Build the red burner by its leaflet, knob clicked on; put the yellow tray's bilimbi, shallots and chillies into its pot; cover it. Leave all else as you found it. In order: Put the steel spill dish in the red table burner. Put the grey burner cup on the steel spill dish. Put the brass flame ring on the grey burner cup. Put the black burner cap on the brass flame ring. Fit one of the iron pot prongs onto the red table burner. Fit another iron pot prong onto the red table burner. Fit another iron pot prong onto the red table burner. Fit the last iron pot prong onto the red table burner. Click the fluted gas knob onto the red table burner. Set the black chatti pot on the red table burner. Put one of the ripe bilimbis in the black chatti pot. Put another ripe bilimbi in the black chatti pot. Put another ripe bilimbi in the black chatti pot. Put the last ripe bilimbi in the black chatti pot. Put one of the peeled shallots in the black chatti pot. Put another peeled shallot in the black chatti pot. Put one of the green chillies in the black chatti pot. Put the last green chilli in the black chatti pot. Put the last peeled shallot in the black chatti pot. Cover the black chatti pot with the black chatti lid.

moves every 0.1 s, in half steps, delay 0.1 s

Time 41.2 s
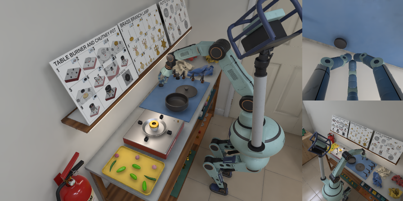C538 R506719586465592517440492420004t500490647i509505647m492504647e591629526

R501502506502502500500t500505500i495497500
Rt500505498i494497497m506496497
Rt500506497i494496496m508495496
Ri494496496m507496496
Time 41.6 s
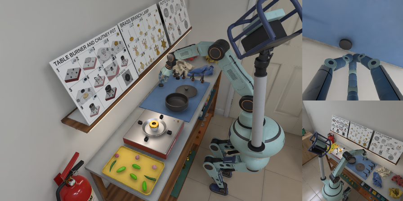C538 R506719589465592518440493421000t500493648i507504648m493504648e591630527

Rm507496496
R500506500
R500516500498500498500
R500528500496500491500
R500536500493500486500
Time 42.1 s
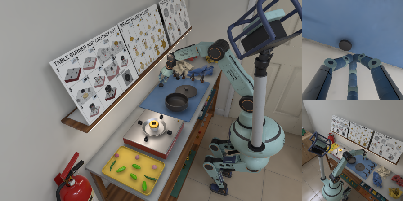C538 R506721589465592518440493421000t500493647i507504647m494504648e590631527

R498540500491500482500
R498538502490500480500
R498536502490500480500t500505498
R497536504490500480500
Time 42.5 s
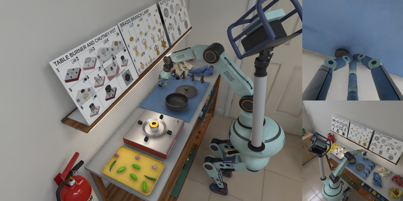C538 R506729589478597512439496421000t500493647i507504647m494504648e584638531

R496526507491500484500t500504497m506497496
R495512513
R497502514498500498500
Rm506497497
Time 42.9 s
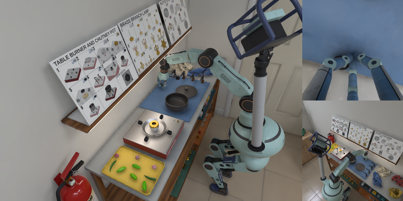C538 R506734590489599506439498421000t500493647i507504647m494504647e579647536

hold
Rt500513493i484490489m517491489
Rt500516491i480488485m521488485
R500496500503500505500t500521488i475486481m526485480
R500486500507500514500t500523486i472484477m528484476
